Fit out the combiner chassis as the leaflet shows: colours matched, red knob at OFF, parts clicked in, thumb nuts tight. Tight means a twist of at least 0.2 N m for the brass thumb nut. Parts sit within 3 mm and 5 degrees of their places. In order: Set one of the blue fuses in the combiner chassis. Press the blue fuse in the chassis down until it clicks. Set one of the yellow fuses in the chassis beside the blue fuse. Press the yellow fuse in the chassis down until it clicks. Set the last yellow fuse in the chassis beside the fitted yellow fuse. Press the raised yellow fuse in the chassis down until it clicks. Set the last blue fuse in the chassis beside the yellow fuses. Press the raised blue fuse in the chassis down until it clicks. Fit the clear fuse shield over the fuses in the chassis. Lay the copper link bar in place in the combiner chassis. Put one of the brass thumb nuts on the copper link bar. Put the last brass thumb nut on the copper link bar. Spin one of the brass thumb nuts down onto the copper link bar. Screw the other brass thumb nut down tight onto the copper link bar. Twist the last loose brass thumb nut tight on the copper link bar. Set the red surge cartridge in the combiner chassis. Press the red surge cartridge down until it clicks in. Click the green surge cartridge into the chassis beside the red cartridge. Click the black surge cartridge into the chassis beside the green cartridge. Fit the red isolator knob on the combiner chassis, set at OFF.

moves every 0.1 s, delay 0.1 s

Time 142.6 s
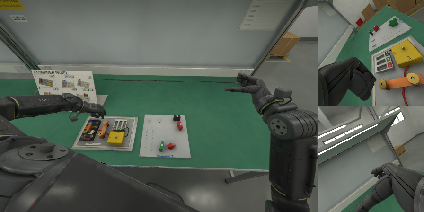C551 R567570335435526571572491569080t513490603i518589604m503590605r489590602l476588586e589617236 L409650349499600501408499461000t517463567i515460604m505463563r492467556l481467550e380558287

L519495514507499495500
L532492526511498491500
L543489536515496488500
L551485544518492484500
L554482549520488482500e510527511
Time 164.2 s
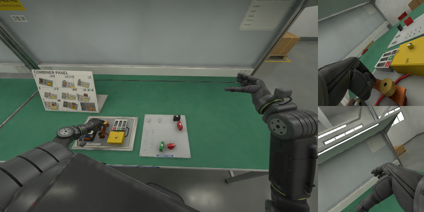C551 R567570335435526571572491569080t513490603i518589604m503590605r489590602l476588586e589617237 L409664341524591532445541427000t517463567i515460604m505463563r492467556l481467550e402614244

L498481493500495500500
L496483489500491500500
L493489484500487500500
L491494481500485500500
L491501481501485500500
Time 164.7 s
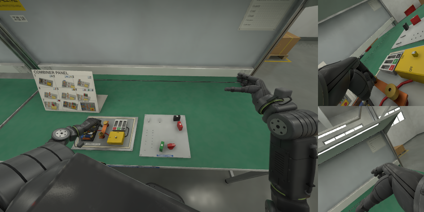C551 R567570335434526571572491569080t513490603i518589604m503590605r489590602l476588586e588617237 L406658337519592535456540420000t517463567i515459605m505463563r492467556l481467550e402611234

L493506484501487500500
L496513490
L498517495500496500500e507505498
L500514498
hold
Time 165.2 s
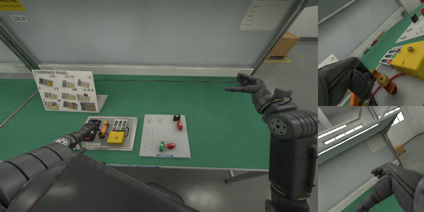C551 R567570335435526571572491569080t513490603i518589604m503590605r489590602l476588586e588617237 L404663333515591538466541415000t517463567i515459605m505463563r492467556l481467550e406612229

hold
hold
L506499494
L511499489
L514499488
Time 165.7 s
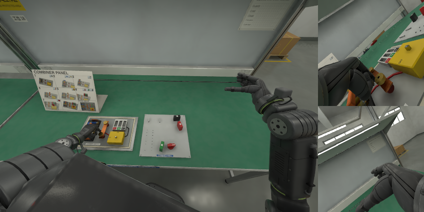C551 R567570335435526571572491569080t513490603i518589604m503590605r489590602l476588586e589617237 L405663332515591538466540415000t517463567i515459605m505463563r492467556l481467550e407612229

L513499490i500501500
L512499490i500504499
L510499488i500505499
L506499486i500506498
L502499485i501508498
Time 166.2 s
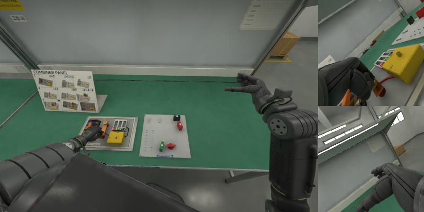C551 R567570335435526571572491569080t513490603i518589604m503590605r489590602l476588586e588617237 L410663328515591538466540415000t517463567i513452607m505463563r492467556l481467550e409612223

L497500484i501509498
L494500484i501510497
L495500485i501509497
L495500487i502511496
L489500493i500503499
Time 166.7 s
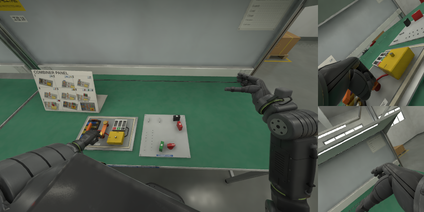C551 R567570335435526571572491569080t513490603i518589604m503590605r489590602l476588586e588617237 L409663322515591538466541415000t517463567i515464603m505463563r492467556l481467550e412610219

L480499501i499497501
L476499514i499496502
L480499524
L492500529
L505500526
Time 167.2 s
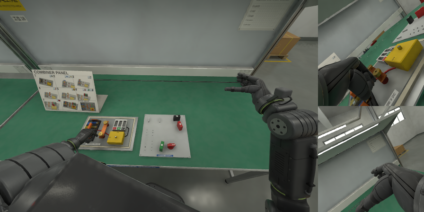C551 R567570335435526571572491569080t513490603i518589604m503590605r489590602l476588586e588617237 L402663328515591538466541415000t517463567i515461604m505463563r492467556l481467550e408612226

L514499513i500499500
L518498499
L517499491e504497489
L514499490501500500500e504497490
L512499490i500500501
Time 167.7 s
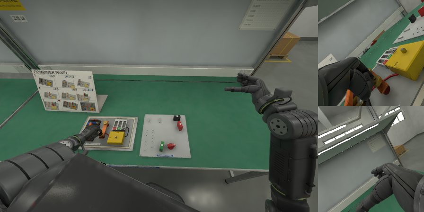C551 R567570335435526571572491569080t513490603i518589604m503590605r489590602l476588586e589617237 L408663330515591538466541415000t517463567i514454606m505463563r492467556l481467550e408612226

L510499489i501504499
L506499487i501505499
L502500486i501506498
L497500484i501507498
L494500483i501509497
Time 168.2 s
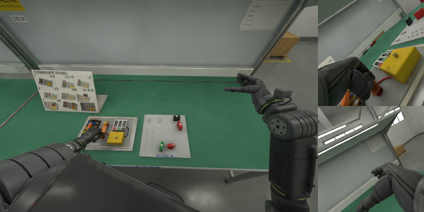C551 R567570335434526571572491569080t513490603i518589604m503590605r489590602l476588586e588617237 L410663326515591538466541415000t517463567i514452607m505463563r492467556l481467550e410611222

L495499483i501511497
L496500486i501510497
L489500493
L480500502i500499500
L476499514
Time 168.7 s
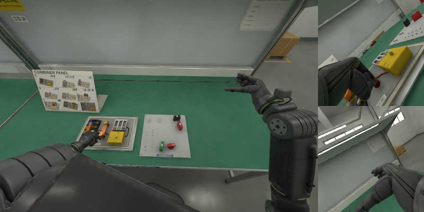C551 R567570335435526571572491569080t513490603i518589604m503590605r489590602l476588586e588617237 L408663321515591538466541415000t517463567i515463604m505463563r492467556l481467550e412610219

L480500523
L492499528i499496501
L505499527i499497501
L514499514
L518499499i500499501
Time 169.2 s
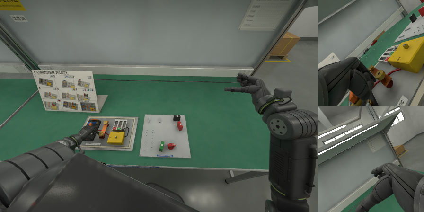C551 R567570335435526571572491569080t513490603i518589604m503590605r489590602l476588586e589617237 L403664331515591538466541415000t517463568i515461604m505463563r492467556l481467550e407612228

L516499491
L514499490i500499500
L512499490i500502499
L510499488i501507498
L506499486
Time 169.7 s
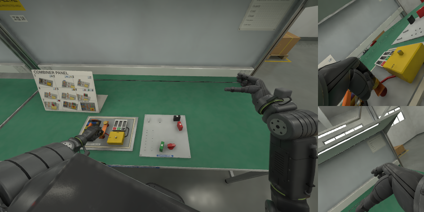C551 R567570335435526571572491569080t513490603i518589604m503590605r489590602l476588586e588617237 L409664329515591538466541415000t517463567i513453606m505463563r492467556l481467550e409612225

L502499485i502511497e501495489
L497500484
L494500483
L495500484i501507498
L496500486
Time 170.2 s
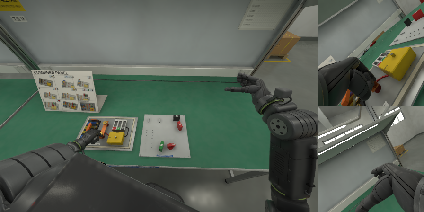C551 R567570335434525571572491569080t513490603i518589604m503590605r489590602l476588586e588617237 L409663323515591538466541415000t517463567i515462604m505463563r492467556l481467550e410610220

L490500493i499499500
L481499501i499497501
L476499514
L480500524
L492500529i500499500
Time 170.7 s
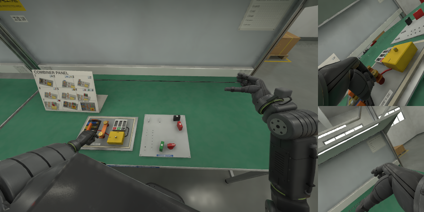C551 R567570335434526571572491569080t513490603i518589604m503590605r489590602l476588586e588617237 L403663325515591538466541415000t517463567i515461604m505463563r492467556l481467550e408611224

L504499528
L508499518
Li500501500
hold
Li500501500
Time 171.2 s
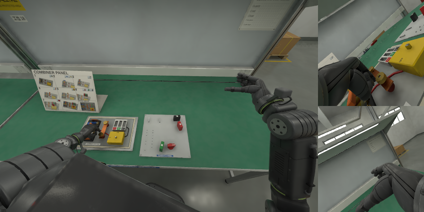C551 R567570335435526571572491569080t513490603i518589604m503590605r489590602l476588586e588617237 L404664333515591538466541415000t517463567i515460604m505463563r492467556l481467550e406612229

L500499499i500499500
L501499499
L506499495
L512500490i500499501
L515500489i500499500
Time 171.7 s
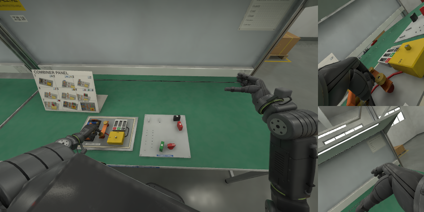C551 R567570335435526571572491569080t513490603i518589604m503590605r489590602l476588586e589617237 L406663332515591538466541415000t517463567i515461604m505463563r492467556l481467550e407612228

L514500490i500499500
L512499490i500501500
L510499489i500504499
L506499487
L502500485i501507498
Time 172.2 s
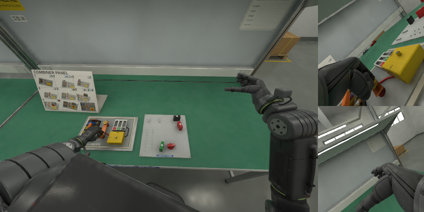C551 R567570335435526571572491569080t513490603i518589604m503590605r489590602l476588586e588617237 L410663328515591538466541415000t517463567i513452607m505463563r492467556l481467550e409611224

L497500484i501508498
L495500483i501509497
L495499484i501510497
L495500486i501510497
L488500493i501507498
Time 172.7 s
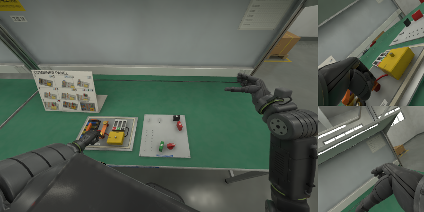C551 R567570335434525571572491569080t513490603i518589604m503590605r489590602l476588586e588617237 L409663322515591538466541415000t517463567i515461604m505463563r492467556l481467550e411610219

L480500502i500501500e491498507
L476499514i500498501
L480500523
L492500529
L505499527i500499500
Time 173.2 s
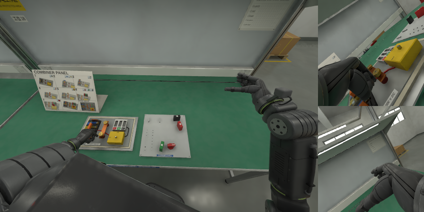C551 R567570335435526571572491569080t513490603i518589604m503590605r489590602l476588586e589617237 L402664328515591538466541415000t517463567i515461604m505463563r492467556l481467550e406611226

L514499514
L518499499
L517499491500500500500
L514499490i499497501
L511499490i499499501
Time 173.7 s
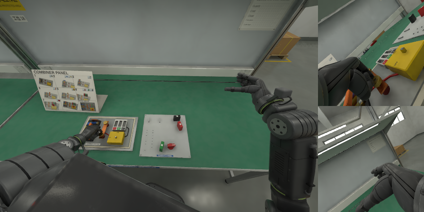C551 R567570335435526571572491569080t513490603i518589604m503590605r489590602l476588586e589617237 L408664331515591538466541415000t517463567i514455606m505463563r492467556l481467550e406611227

L509499489i500502500
L506499487
L502500486i501506498
L498500484i501508498
L495500484i501510497
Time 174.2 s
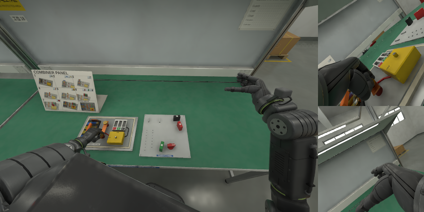C551 R567570335434526571572491569080t513490603i518589604m503590605r489590602l476588586e588617237 L410664326515591538466541415000t517463567i513451607m505463563r492467556l481467550e408610222

L495499484i501511497
L495500486i501510497
L488500492i502511496
L480500501i500501500
L476500514i500497501
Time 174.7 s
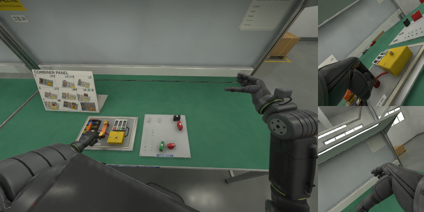C551 R567570335435526571572490569080t513490603i518589604m503590605r489590602l476588586e589617237 L407664322515591538466541415000t517463567i515464603m505463563r492467556l481467550e410609220

L480500524
L492499529
L505499527e488502521
L514499513
L517499499
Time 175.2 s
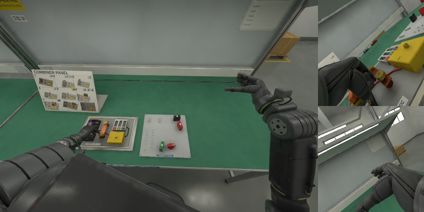C551 R567570335435526571572491569080t513490603i518589604m503590605r489590602l476588586e589617237 L403664332516591538466541415000t517463567i515460604m505463563r492467556l481467550e406611228

L516498491
L514499490i499499500
L512499490i500504499
L510499489
L506499487i501509497
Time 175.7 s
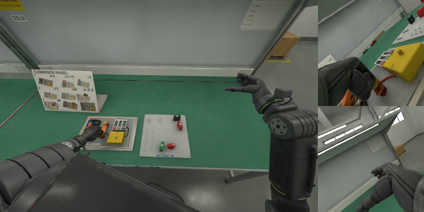C551 R567570335435526571572491569080t513490603i518589604m503590605r489590602l476588586e589617237 L410664329515591538466541415000t517463567i513453607m505463563r492467556l481467550e407610224

L502500485
L497500484i502510497
L494500482i502511497
L495500483i502512496
L496500486i501508497
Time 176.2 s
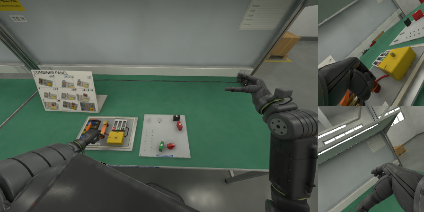C551 R567570335434525571572491569080t513490603i518589604m503590605r489590602l476588586e588617237 L409664323515591538466541415000t517463567i515462604m505463563r492467556l481467550e409609220

L490499493i500501500
L480499501
L476500514i499498501
L479500524
L492500529
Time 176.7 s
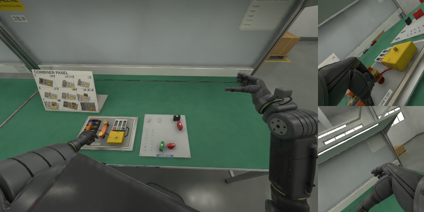C551 R567570335434526571572491569080t513490603i518589604m503590605r489590602l476588586e588617237 L402664326516591538466541415000t517463568i515462604m505463563r492467556l481467550e407610224

L504499528i500498501
L508499518
L506498508
hold
hold
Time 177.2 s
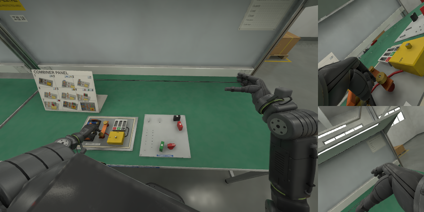C551 R567570335435526571572491569080t513490603i518589604m503590605r489590602l476588586e588617237 L404664333515591538466541415000t517463567i515460604m505463563r492467556l481467550e405611230

hold
L506500494
L512500490e502496489
L515500488
L514499490
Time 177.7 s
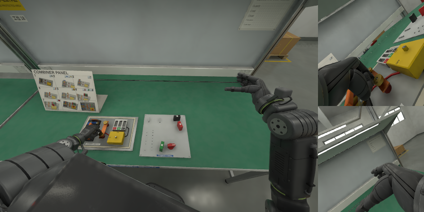C551 R567570335435526571572491569080t513490603i518589604m503590605r489590602l476588586e589617237 L407664331515591538466541415000t517463567i514456606m505463563r492467556l481467550e406610227

L513499490500500500500i500504499
L510499488i500505499
L505500486
L501499485i501508498
L497499484i501509497
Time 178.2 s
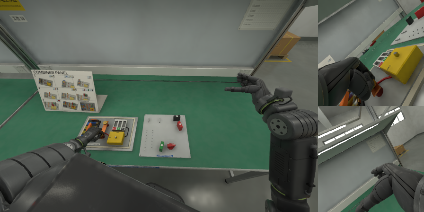C551 R567570335434526571572491569080t513490603i518589604m503590605r489590602l476588586e588617237 L410664327515591538466541415000t517463567i513454606m505463563r492467556l481467550e407610223

L494500483i502510497
L495500484i502509497
L495500487i501507498
L489500494i499500500
L480500502i499498501
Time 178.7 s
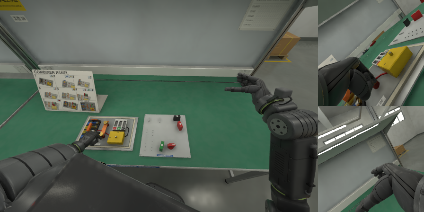C551 R567570335435526571572490569080t513490603i518589604m503590605r489590602l476588586e589617237 L409664321515591538466541415000t517463567i515463604m505463563r492467556l481467550e409609219

L477500514
L479500523i500498501
L492499528
L505499527
L515499514
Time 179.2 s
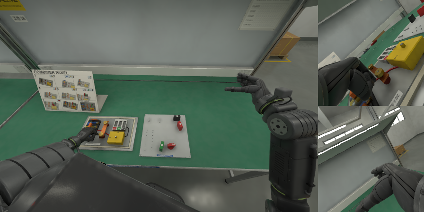C551 R567570335435526571572491569080t513490603i518589604m503590605r489590602l476588586e589617237 L402664329515591538466541415000t517463567i515460605m505463563r492467556l481467550e406610226

L518498500e500498496
L516499491e502496490
L514499489
L512500490
L510499489i501506498
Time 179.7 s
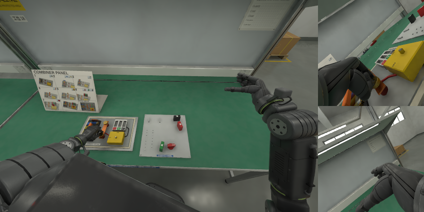C551 R567570335435526571572491569080t513490603i518589604m503590605r489590602l476588586e589617237 L409664330515591538466541415000t517463567i514454606m505463563r492467556l481467550e405610226

L505499487i501508498
L501499485i501509497
L497499484
L495500483i501511497
L495500483i501511496
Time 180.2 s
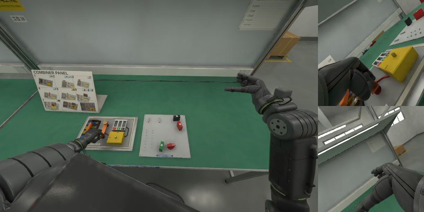C551 R567570335434525571572491569080t513490603i518589604m503590605r489590602l476588586e588617237 L410664324515591538466541415000t517463567i514456606m505463563r492467556l481467550e407609221

L495500486i500508497
L489500493i500501500
L480499502i499496502
L477499514
L480500523i500498501
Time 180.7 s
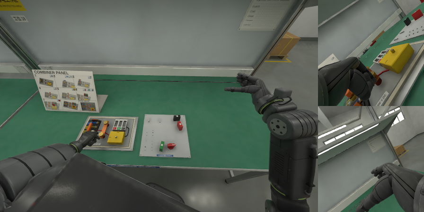C551 R567570335434526571572491569080t513490603i518589604m503590605r489590602l476588586e588617237 L404664323515591538466541415000t517463568i515462604m505463563r492467556l481467550e408609221

L492500529
L505500527
L514499514i500499500e494500508
L518498499
L516498490
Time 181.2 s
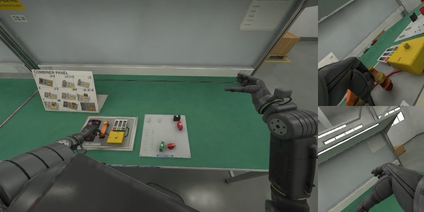C551 R567570335435526571572491569080t513490603i518589604m503590605r489590602l476588586e589617237 L406664331515591538466540415000t517463567i515460604m505463563r492467556l481467550e404610228

L514499490i499499501
L512500490i499500500
L510499489i500503499
L506499487i501505499
L502500485i501507498
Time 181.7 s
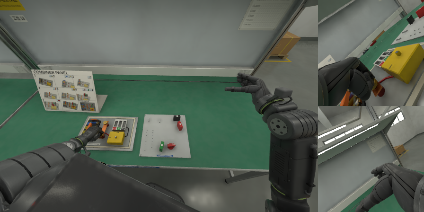C551 R567570335435526571572491569080t513490603i518589604m503590605r489590602l476588586e588617237 L410664328515591538466541415000t517463567i513453606m505463563r492467556l481467550e406609224

L497500484i501507498
L495500483i501509497
L495500484i501511497
L495500486i501511497
L488500492i502510497
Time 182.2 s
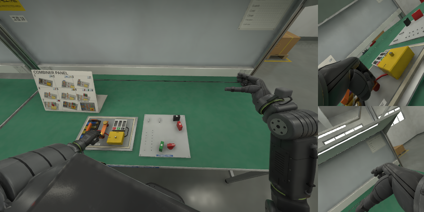C551 R567570335434525571572491569080t513490603i518589604m503590605r489590602l476588586e588617237 L409664322515591538466541415000t517463567i515461604m505463563r492467556l481467550e408608219

L480500501i500501500
L476499514
L480499523
L492499529i500499501
L504500527
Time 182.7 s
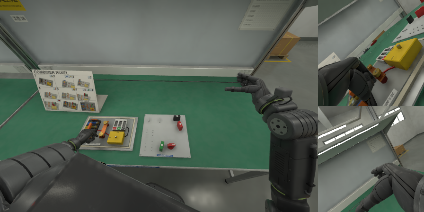C551 R567570335435526571572491569080t513490603i518589604m503590605r489590602l476588586e589617237 L402664328515591538466541415000t517463567i515462604m505463563r492467556l481467550e405610226

L508499518i500498501e492500514
hold
hold
L501499499
hold
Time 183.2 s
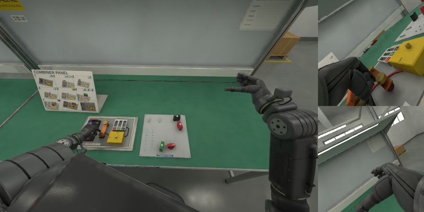C551 R567570335435526571572491569080t513490603i518589604m503590605r489590602l476588586e588617237 L404664333515591538466541415000t517463567i515460605m505463563r492467556l481467550e403610230

L501500499
L506500495
L512499490
L515499489
L514499490
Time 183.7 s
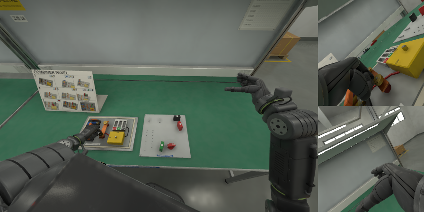C551 R567570335435526571572491569080t513490603i518589604m503590605r489590602l476588586e589617237 L407664331515591538466541415000t517463567i514456606m505463563r492467556l481467550e404609227

L512500490
L510499489i500504499
L506499487i501508498
L502500485i501509497
L497500484i501510497
